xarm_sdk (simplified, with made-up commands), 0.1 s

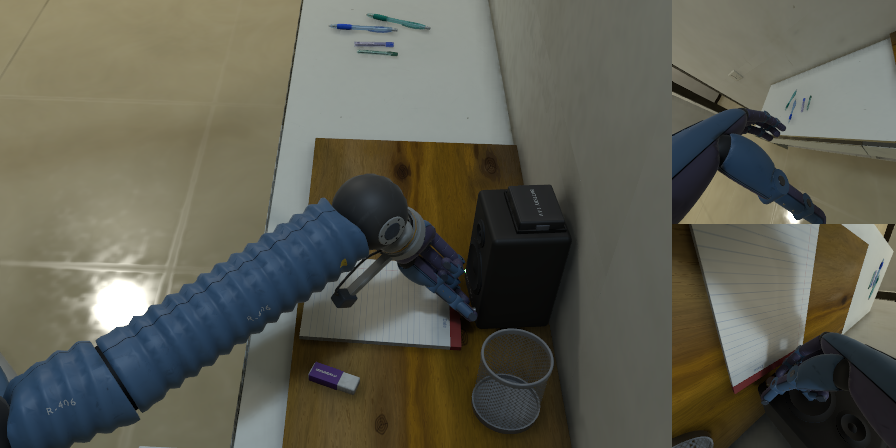R 710 -678 50, 35 -67 -66, 56 71 -42, 13, tips 17 22 144, 15 64 142, 6 35 81, -9 31 70. L 812 -20 238, 0 0 -100, -100 0 0, 116, tips 15 27 139, 23 -111 142, 6 -111 142, -11 -112 137. Camera 92 -1096 871, 50 54 -68, 74 -67 1
right.set_servo_cartesian([710.0, -678.4, 49.7, -147.3, 38.6, 163.8])
right.set_gripper_position(94)
right.move_thumb(16.9, 21.6, 144.5)
right.move_index(15.2, 64.4, 142.0)
right.move_middle(6.1, 34.7, 80.8)
right.move_ring(-8.7, 31.1, 70.3)
left.set_servo_cartesian([811.6, -20.4, 238.4, 179.9, 0.1, -90.0])
left.set_gripper_position(850)
left.move_thumb(15.1, 26.8, 138.8)
left.move_index(23.1, -110.9, 142.2)
left.move_middle(6.0, -110.8, 142.1)
left.move_ring(-10.5, -111.5, 137.5)

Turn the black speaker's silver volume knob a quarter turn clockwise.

right.set_servo_cartesian([709.7, -680.4, 46.3, -147.3, 38.5, 164.8])
right.set_gripper_position(79)
right.move_thumb(15.9, 17.5, 142.5)
right.move_index(15.2, 63.8, 142.0)
right.move_middle(6.2, 35.1, 81.6)
right.move_ring(-8.7, 31.1, 70.4)
left.set_servo_cartesian([811.7, -20.3, 238.3, 179.9, 0.1, -90.0])
